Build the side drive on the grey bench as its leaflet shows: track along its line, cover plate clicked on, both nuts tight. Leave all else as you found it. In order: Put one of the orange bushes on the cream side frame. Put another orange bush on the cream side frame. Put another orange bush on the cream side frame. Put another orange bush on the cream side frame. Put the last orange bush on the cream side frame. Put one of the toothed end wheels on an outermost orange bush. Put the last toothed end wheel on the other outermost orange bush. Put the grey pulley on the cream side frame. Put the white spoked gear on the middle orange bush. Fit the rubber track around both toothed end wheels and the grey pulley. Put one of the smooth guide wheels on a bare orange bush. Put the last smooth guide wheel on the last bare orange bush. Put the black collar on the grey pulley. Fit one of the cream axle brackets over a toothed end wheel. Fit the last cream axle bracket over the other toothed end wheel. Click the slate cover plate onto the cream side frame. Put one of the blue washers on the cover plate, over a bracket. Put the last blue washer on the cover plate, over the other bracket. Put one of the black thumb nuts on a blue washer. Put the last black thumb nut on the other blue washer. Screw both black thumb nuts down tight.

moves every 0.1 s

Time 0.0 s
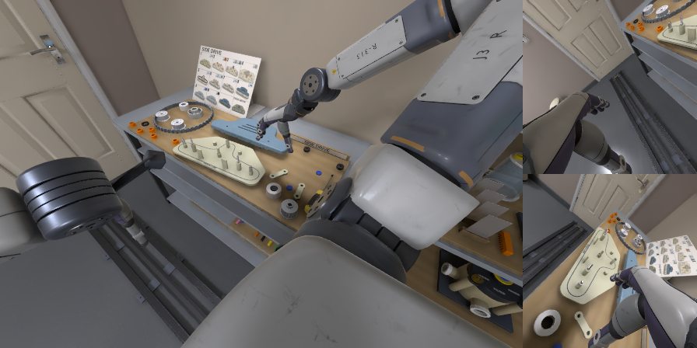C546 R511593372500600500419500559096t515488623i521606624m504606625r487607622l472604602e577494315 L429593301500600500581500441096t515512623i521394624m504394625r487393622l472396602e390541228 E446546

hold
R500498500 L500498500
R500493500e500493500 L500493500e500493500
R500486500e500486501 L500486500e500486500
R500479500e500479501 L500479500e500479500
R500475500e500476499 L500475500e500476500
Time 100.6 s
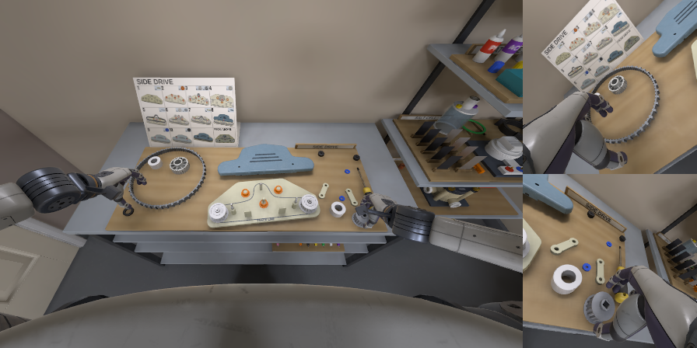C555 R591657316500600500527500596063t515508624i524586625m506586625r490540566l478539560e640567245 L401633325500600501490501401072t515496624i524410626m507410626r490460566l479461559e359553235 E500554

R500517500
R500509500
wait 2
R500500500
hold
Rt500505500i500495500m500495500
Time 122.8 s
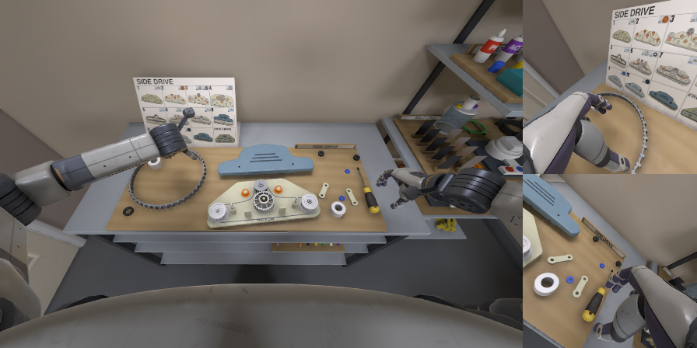C555 R601633324500600500490500600063t515507624i524586625m506586625r490540566l478539559e642548236 L428633369516594530588500453087t515505624i524402626m507402625r490460566l479461559e381578287 E500554

hold
hold
hold
B500503500
B500512500
B500526500
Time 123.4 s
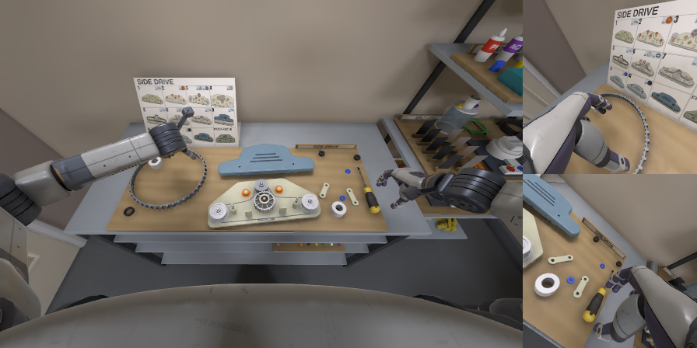C555 R600633324500600500490500600063t515507624i524586625m506586625r490540566l478539559e641548236 L427632369515594530589501454087t515505624i524402626m507402625r490460566l479461559e380578287 E500554

B500539500
B500550499
B500559499
B501563499
B501563499
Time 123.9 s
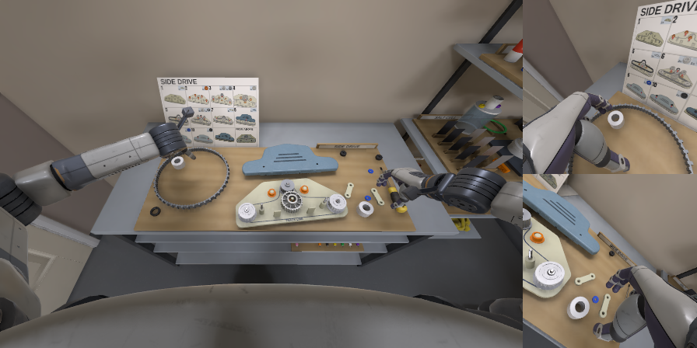C555 R601633324500600500490500600063t515507624i524586625m506586625r490540566l478539559e642548236 L427633369515594531589501453087t515505624i524402626m507402625r490460566l479461559e381578287 E500554

B500561499
B500557499
B500549500
B500538500
B500524500
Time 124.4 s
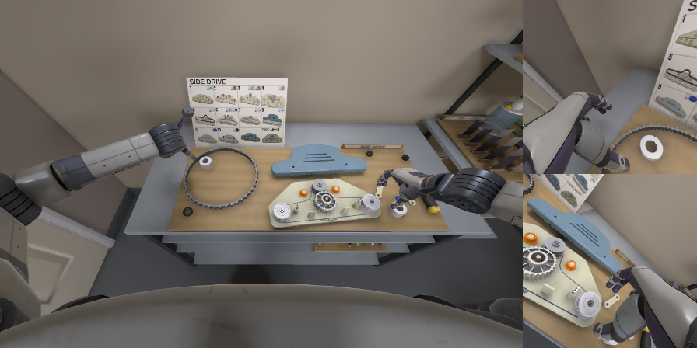C555 R601632324501600500490500600063t515507624i524586625m506586625r490540566l478539559e643548236 L428633369516594531588500453087t515505624i524402626m507402625r490460566l479461559e383578287 E500554

B500512499
hold
R503501500500500501500
hold
hold
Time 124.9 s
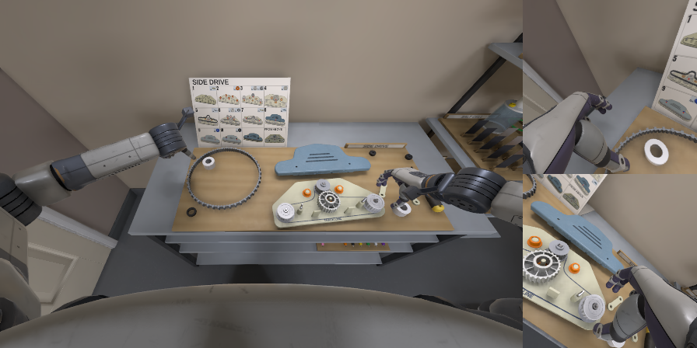C555 R600633324500600500490500600063t515507624i524586625m506586625r490540566l478539559e641548236 L427632369515594530588501453087t515505624i524402626m507402625r490460566l479461559e380578287 E500554

hold
hold
hold
hold
hold
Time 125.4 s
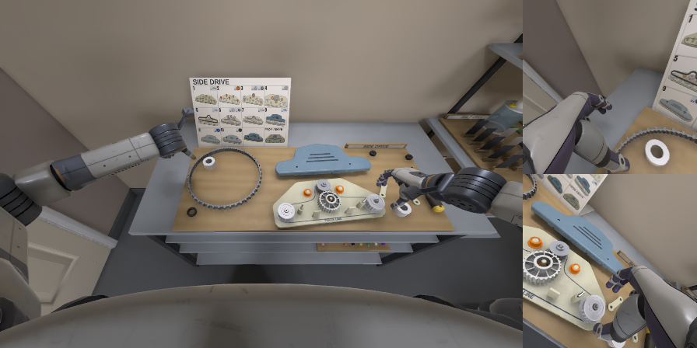C555 R601633324500600500490500600063t515507624i524586625m506586625r490540566l478539559e642548236 L427633369515594530588501453087t515505624i524402626m507402625r490460566l479461559e381578287 E500554

hold
R491500505500502501500t500510500i500491500m500491500 L499501500t500491500i500508500m500509500
R482500510501504502500t500512500i500488500m500488500 L500502500t500488500i500511500m500512500
R469500517501507503500t500512500i500488500m500488500 L500504500t500489500i500510500m500512500
R461500522501509503500t500510500i500489500m500489500 L500505500t500490500i500510500m500512500
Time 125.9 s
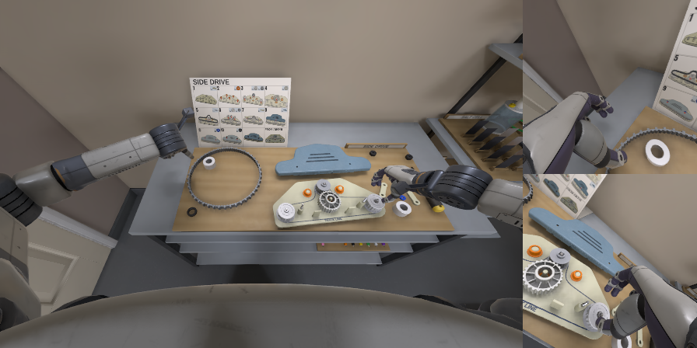C555 R594633328498600501496499600042t515518624i524575626m506575625r490540566l478539559e642554240 L427633369515594531588501453066t515494625i524412626m506413625r490460566l479461559e381579287 E500554

R454500525501511504500t500508500i500494500m500495500 L500506500t500490500i500510500m500512500
R451500527502511504500t500503500i500495500m500495500 L500507500t500490500i500510500m500512500
R450500527502511505500t500503500 L500508500t500491500i500512500m500512500
R450500527502512505500t500504499i499496499m500497499 L500508499t500491500i500508500m500506500
R451500527502512505500t500501500i500499500m500499500e471540546 L500509500t500491500i500507500m500505500
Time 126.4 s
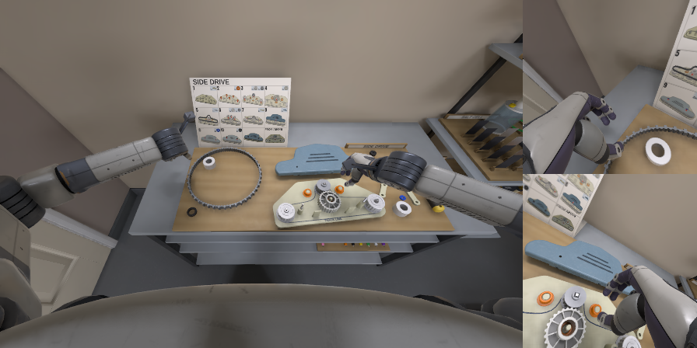C555 R570633341490599505515497599026t515526624i524567625m506567625r490540566l478539559e635576261 L427637369515594530589501454035t515480625i524429626m506430626r490460566l479461559e381580287 E500554

R451500526502511504500 L500510500t500498499i500503499m500503499
R449500527501511504500t500499500i500501500m500501500 L500511500t501492498i499507498m500506498r500499498l500499499
R450501526501511505500 L500511500t500497499i500503499m500502499r500499500l500499500
R450500527502512505500 L499512500t501490498i500505499m500504499r500500499l500500499
R450500526502512505500e452523538 L500512500t501486496i499506499m499505498r500500497l500500497
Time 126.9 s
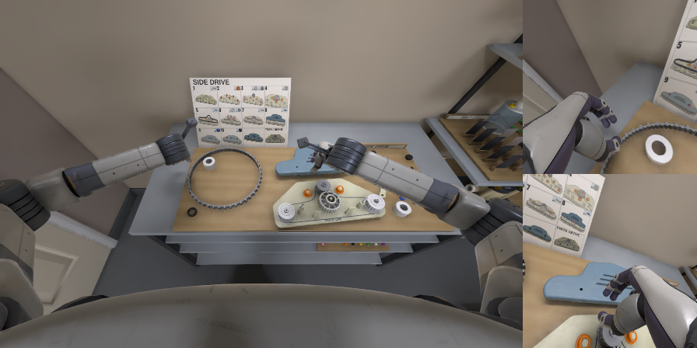C555 R545633355484598510535497594026t515526624i523567625m506567625r490540566l478539559e615593282 L427642369515594530588500453020t515471623i524435624m506435624r490459565l479460559e382582286 E500554

R449500526502512504500e450518537 L500511500t500500501i500499501m500499501r500500501l500501500
R450500527502511504500 L500510500t499508503i500495502m500495502
R450500527502511504500 L499510499t499510503i501494501r500500502l500500502
R450500527502511505500 L500510499r500500501
R451500526502512505500e444505523 L500508500t500502500
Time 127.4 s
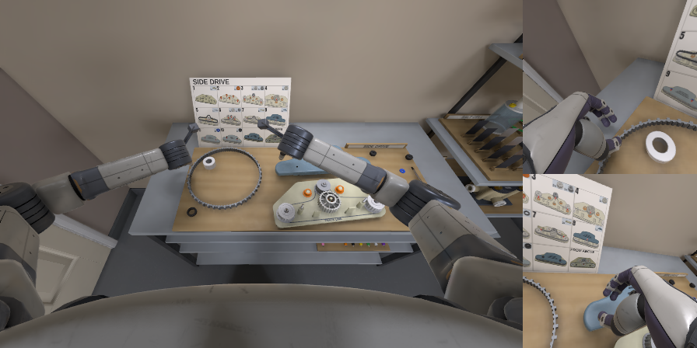C555 R520633368479596516553497585026t515526624i523567625m506568625r490540566l478539559e589601298 L427647369515594530589500454025t515473624i524433625m506433625r490460566l478461559e383585286 E500554

R450502526502512505500e443501521 L500507500
R453510525502511504500e445501515 L500506500
R458521522502509504500e449503508 L500506500
R472533514501506503500e463507500 L500505500
R485541508501504502500e478510494 L500504500
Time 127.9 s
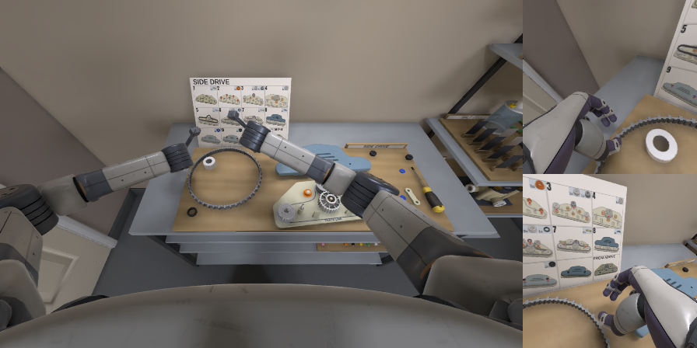C555 R498640380475594522567500575026t515526624i523567625m506568625r490540566l478539559e563602305 L427651369515594530589501453026t515474624i524433625m506433625r490460566l478461559e384586286 E500554

R496537503 L501503500
R500526500 L501502500
R501513499
hold
hold
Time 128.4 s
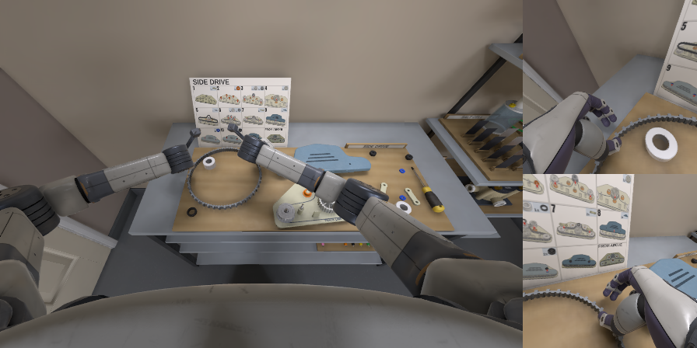C555 R496651381475594523568500573026t515526624i523567625m506568625r490540566l478539559e560605302 L427652369515594530588501453026t515474624i524433625m506433625r490460566l478461559e384586286 E500554

R500500500
hold
R500503501 L500503500
R500508501 L500508500500500499500
R500513500 L500512500
R500515500 L499514500
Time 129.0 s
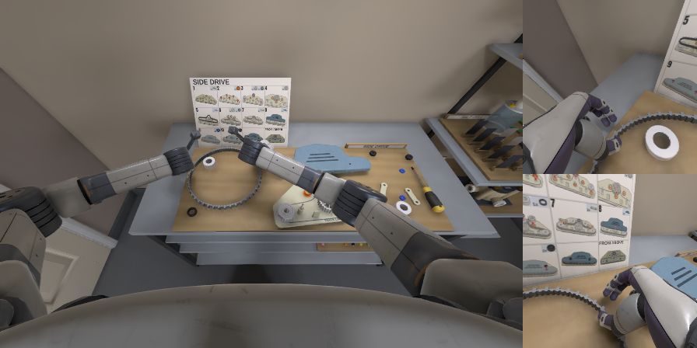C555 R497655381475594523568500574026t515526624i523567625m506568625r490540566l478539559e559606302 L427655369516594530589500453026t515474624i524433625m506433625r490460566l478461559e385587286 E500554

R501515500 L499515500e503503502
R501515500 L500515500
R500515500 L500514501
R500514500 L500513500
R499509500 L499510500500499500500
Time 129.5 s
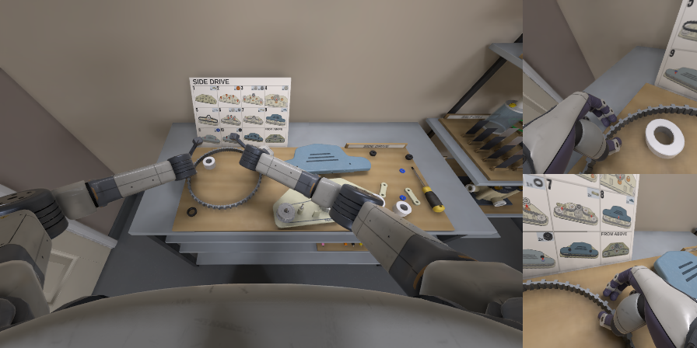C555 R497662381475594523568500573026t515526624i523567625m506568625r490540566l478539559e557608300 L427662369516594530589500454026t515474624i524433625m506433625r490460566l478461559e386590286 E500554

R500504500
hold
hold
Rt500504500i500496500m500496500 Lt500494500i500504500m500505500
hold
Rt500504500i500496500m500496500 Li500504500m500505500
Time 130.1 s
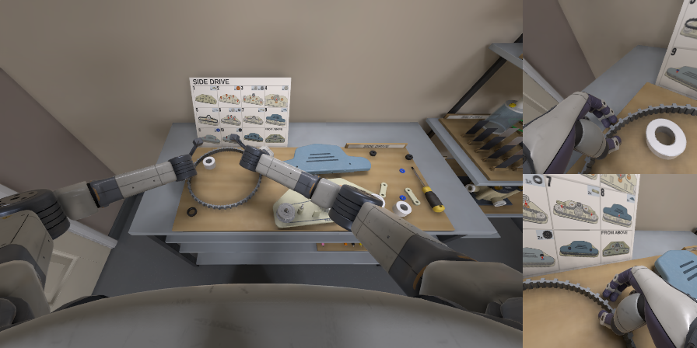C555 R497663381475594523568500574020t515529624i523564625m506565625r490540566l478539559e557608300 L427662369516594531589500454019t515470625i524435625m506436626r490460566l478461559e387590286 E500554

Rt500504500i500496500m500496500 Lt500495500i500504500m500505500
Ri500496500m500496500 Lt500496500i500504500m500505500
Rt500503500i500496500m500496500 Lt500496500i500504500m500506500
Rt500503500i500496500m500496500 Lt500495500i500504500m500506500
Rt500504500i500496500m500496500 Lt500495500i500504500m500506500
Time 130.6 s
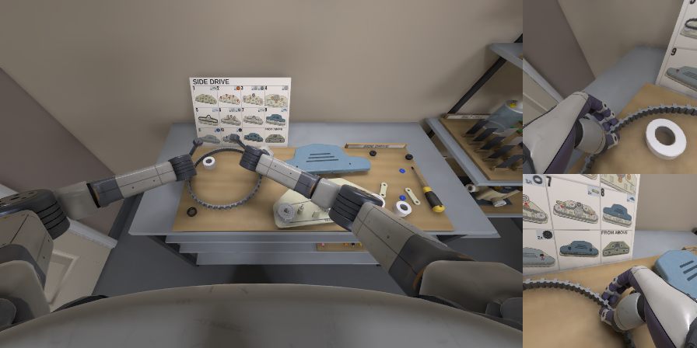C555 R497663381475594523568500574010t516533624i524558625m506559625r490540566l478539559e557608300 L427662369516594531589500454007t515464625i524441625m506443626r490460566l478461559e387590286 E500554

Ri500495500m500496500 Lt500500499i500505500m500501499
R500501500t500499500i500501500m500496500 Lt500501499i500505500
Ri500501500m500496500 Li500506500
Rm500495500 Lt501492498i499501499m500504499
Rt500506499i499495499m500499499 Lt502483495i498504497m499508497r500500498l501500498
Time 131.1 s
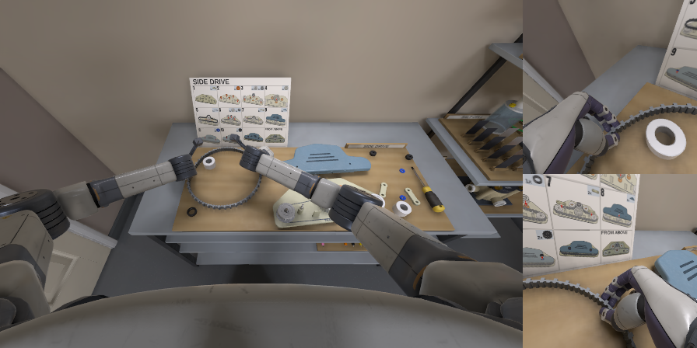C555 R497663381475594523568500573007t515533624i524558626m506553625r490540566l478539559e557608300 L427662369516594531589500454005t515465624i524446626m506444625r490460566l478461559e387590286 E500554

Rt501512497i499493498m500498498r500500497l501500498 Lt503476491i497508495m499511495r500500497
Rt501515495i499491497m500497497 Lt503477491i498511495m499511494l501499497
Rt501509497i499494498m500498499r500500497l501500497 L500500500t502479492m499512494r500500497
Rt501510497i498493498m500498499r500500497 Lr500500497l500500498
Rt501511496i498492497m500496498l501500498 Ll500500498
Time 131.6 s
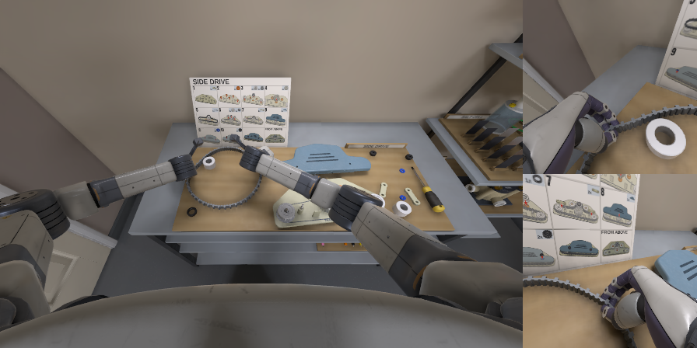C555 R497663381475594523568500574001t515538623i524556626m506552624r490540562l479539556e557608300 L427662369516594531589500454000t514459623i525445625m505446625r490460562l479460556e387590286 E500554

Rt502513496i498491497r500500497l500500498 Lt503482492r500500497l500500498
Rt502514495i498490496m499495497r500500497l500500498
Rl500500498 Lt503488495i497508497m501507496r500499497l500499498
Rt502514495m499494498r500501497l500501498 Ll500499498
R500495500t502515495l500501498 L500496500t502488496r499499498l500499498
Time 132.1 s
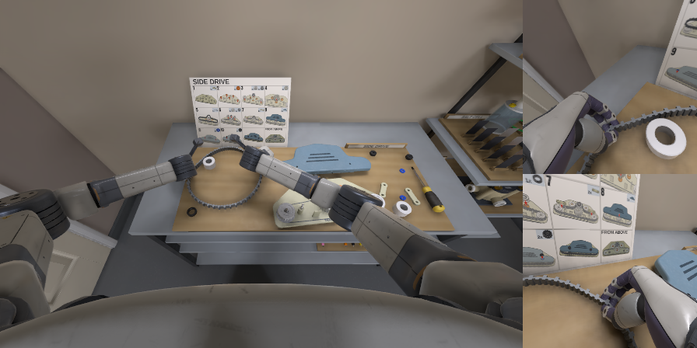C555 R497663381475594523568500573000t515538623i524555625m506551623r490540559l479540553e557608300 L427662369516594531589500454000t515460623i524445625m506447625r491459558l479459552e387590286 E500554

R500486500e504494505 L500488500r499499498
R500476500t502516494i497490497m500494497r500501499l500501499 L500479500
R500470500t502516494l500501499 L500472500
R500467500 L500470499
R500465500i498490496m500493496r499501499 L500469500
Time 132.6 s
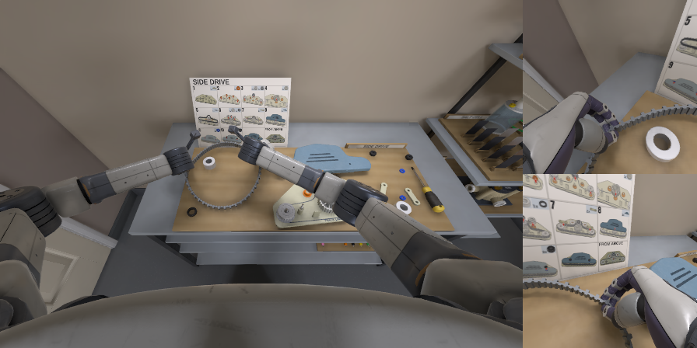C555 R497652381475594523568500573000t515539624i524555626m506551624r490542557l478541551e560605302 L427653369516594531589500454000t515461624i524445625m506447624r490458556l478459551e384587286 E500554

R501465499500499499500 L500469500500501500500e493485501
R504466496499497499500t502514495i498491496m499494497r499501499 L502469498499502500500e493484501
R510470491499494498500 L504470494499504501500e492484500
R518476486499491497500 L509473488498508502500e493488498
R523484480498489495500 L514479483497512504500
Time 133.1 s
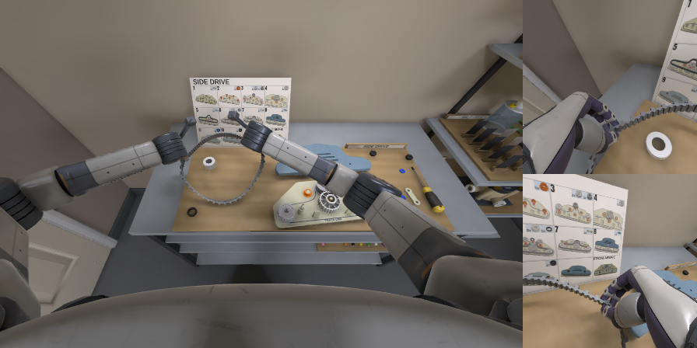C555 R501636378476595521562499578000t515538624i524554625m505551624r489543556l478541551e567602304 L429638366516594528586500449000t515461624i524445625m506447624r490458556l478459551e381580285 E500554

R527491477498488495500t503516494m500493496e540495494 L517485479497515505500
R528495475498486495500 L519492476497517505500
R529496475498486494500t503518493i498490496m500492495 L519495474496517505500
R528496475497486494500t503519492 L519495475496517505500
R529496475497486494500 L519496475496518505500
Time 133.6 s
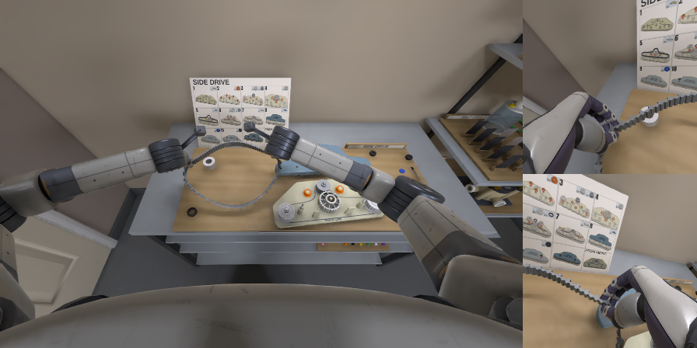C555 R513633367481597514545496589000t515538624i525554625m506551624r489543556l478541551e587600300 L436633356515597520571504430000t515461624i524445625m506447624r490458556l478459551e377577283 E500554

R529496475498485495500t503517494i497491497m499492496 L519496475496518505500
R528496475498486495500t502513495i497492497m499493496 L520496475496518505500
R528496475498486494500m499493497e537486484 L520495474496517506500e498494502
R528496475497486494500 L520496474496517506500
R528496476497486494500m499494497 L520496475496517505500
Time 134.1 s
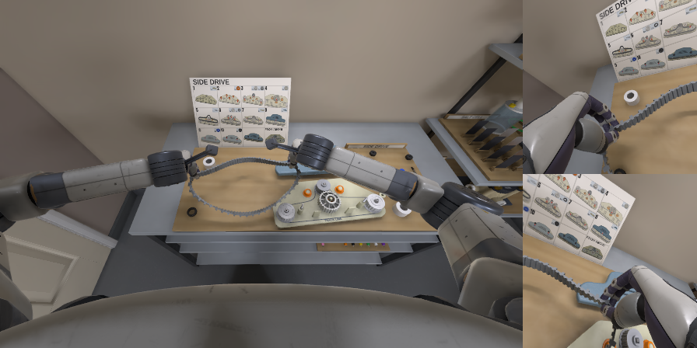C555 R528631354488599507521496598000t516538624i524554626m506551624r489543556l478541551e606594291 L446631342509599510546504411000t515461624i524445625m506447624r490458556l478459551e376575283 E500554

R528496476498486495500 L520496475496518505500
R528496475498486495500 L519496476496517505500
R528496475498486494500 L518496477496516505500
R525496478498487495500 L515497480497513504500
R520497483498490496500 L511498486498510503500
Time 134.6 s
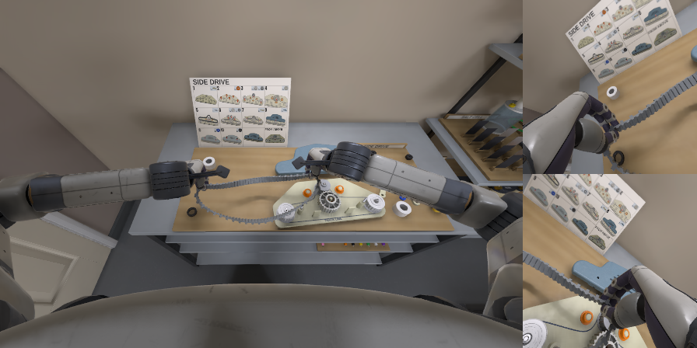C555 R543629340498600501495499600000t516538624i524554625m506551624r489543556l478541551e621586280 L456629329501600501516501401000t515461624i524445625m506447624r490458556l478459551e378574285 E500554

R514498488499494497500 L506499491499506501500
R506499494499497499500 L503499496499503500500
L500500499
hold
hold
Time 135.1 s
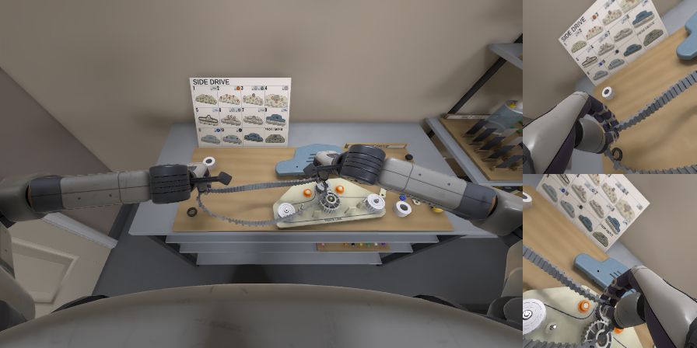C555 R547629337500600500489500599000t516538624i524554625m506551624r489543556l478541551e625583276 L457629327500600500510500401000t515461624i524445625m506447624r490458556l478459551e378574285 E500554

hold
hold
B500495500
B500485500
B500471500
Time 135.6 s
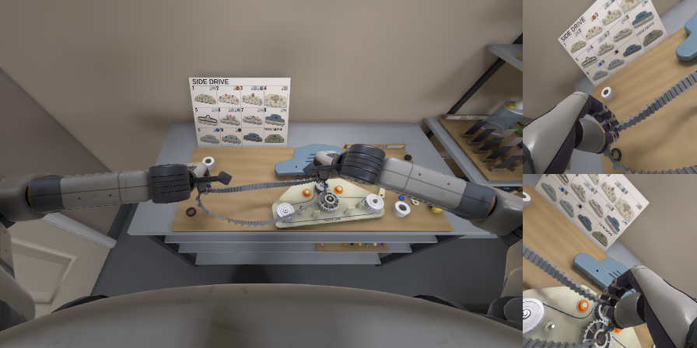C555 R547628337500600500489500599000t516538624i524554625m506551624r489543556l478541551e627583276 L458629327501600500511500401000t515461624i524445625m506447624r490458556l478459551e379574285 E500554

B500458500
B500449500
Lt500487495r500499499 B500441501
B500437501
B500436501
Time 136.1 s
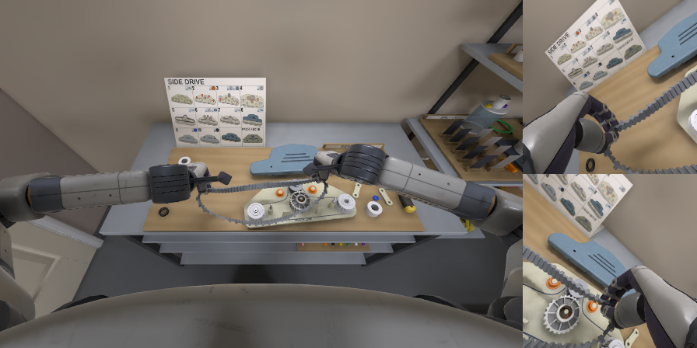C555 R547628337500600500489500599000t516538624i524554625m506551624r489543556l478541551e625583276 L457629327500600500511500401000t515461624i524445625m506447624r490458556l478459551e378574285 E500554

B500439500
B500445500
B500454500
B500465500
B500477500
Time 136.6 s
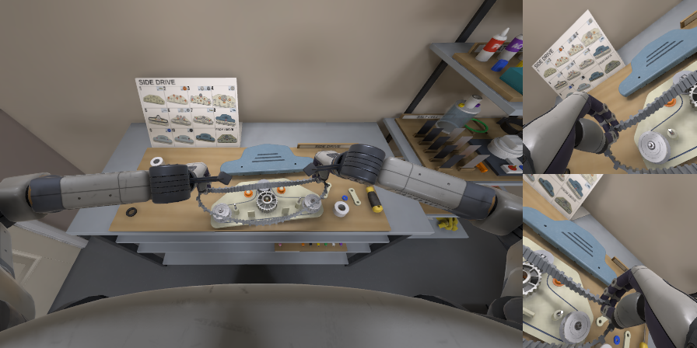C555 R546629337500600500489500599000t516538624i524554625m506551624r489543556l478541551e624583276 L457629327500600500511500401000t515461624i524445625m506447624r490457556l478459551e377574285 E500554

hold
R497499500500500499500
hold
hold
hold
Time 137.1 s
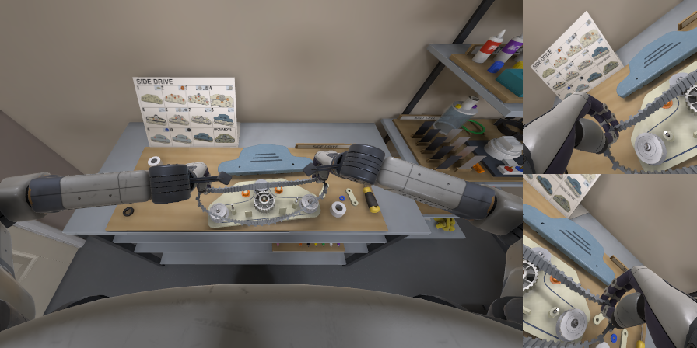C555 R547628337501600500489500599000t516538624i524554625m506551624r489543556l478541551e626583276 L458629327501600500511500401000t515461624i524445625m506447624r490457556l478459551e379574285 E500554

hold
Rt501513496
hold
hold
hold
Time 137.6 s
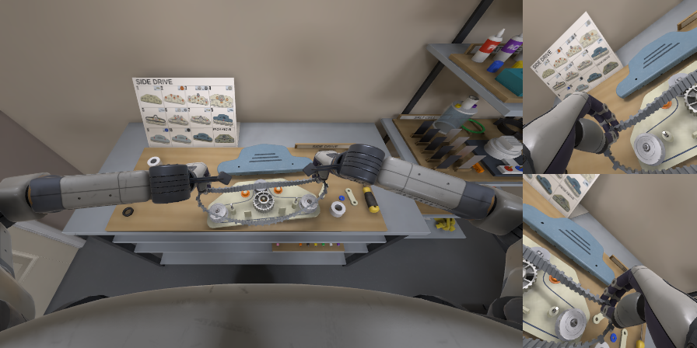C555 R547628337500600500489500599000t515538624i524554625m506551624r489543556l478541551e625583276 L458629327500600500511500401000t515461624i524445625m506447624r490457556l478459551e378574285 E500554

hold
hold
hold
R500510500 L499510500
R501520499 L500520500
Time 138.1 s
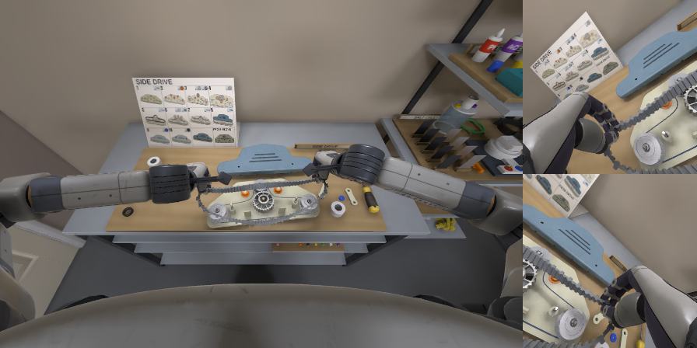C555 R547629337501600500489500599000t515538624i524554625m506551624r489543556l478541551e625583276 L457630327500600500511500401000t515461624i524445625m506447624r490457556l478459551e378575285 E500554

R502528499 L500528500
R502529500 L500528501
R502529501 L499528501
R501525501 L499526501
R500522503 L499523502e503507500
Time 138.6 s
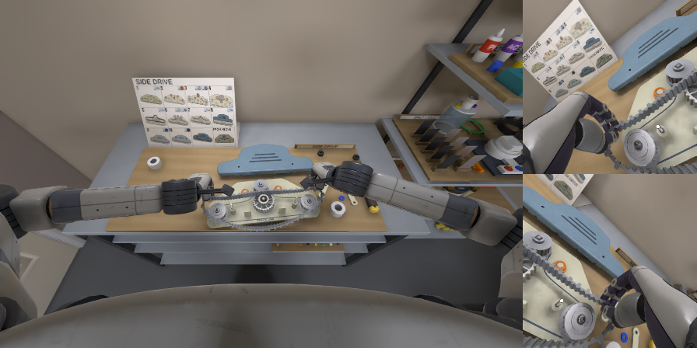C555 R547643337500600500489500599000t515538624i524554625m506551624r489543556l478541551e624588273 L457644327500600500511500401000t515461624i524445625m506447624r490457556l478459551e379581283 E500554

R499519504 L499519504
R499516506 L499514508
R499512508 L500512508
R498510508 L500510508
R498509508 L501509507
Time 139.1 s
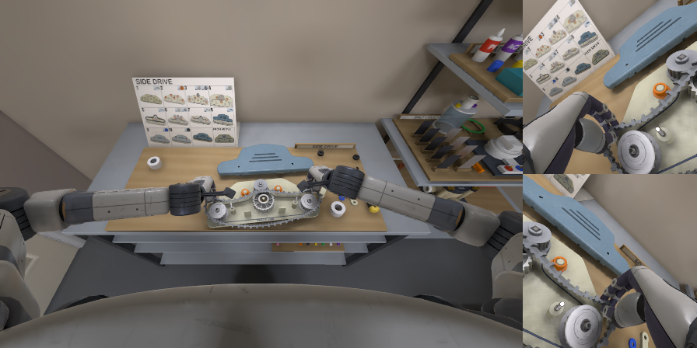C555 R547651340500600500489500599000t515538624i524554625m506551624r489543556l478541551e622592274 L457651330500600500511500401000t515461624i524446625m506447624r490457556l478459551e381583284 E500554

R497510506 L502510506
R496510504e495503504 L503510505
R493509503501500500500 L506509505
R491507503 L509507505
R489506502t500514495m500494496 L510506504
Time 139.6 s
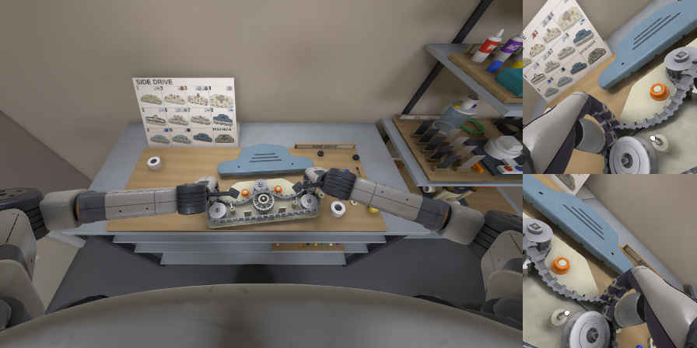C555 R544655342500600500489500599000t515538624i524554625m506550624r489543556l478541551e619595276 L459656333500600500511500401000t515461624i524446625m506448624r490457556l478459551e384586286 E500554

R489505502t501517494i498492497m500494496 L510504505t500484494l500499500
R493503502t501519492i497491496m500493495 L506503503t500486495i499506498r500499500
Rt501521491i497490496m499492495 L503502502t500484494i498507497
R498501501500500501500 Lt501482493m499507496
Rm499493496 Lt501480492i498508497m499508496
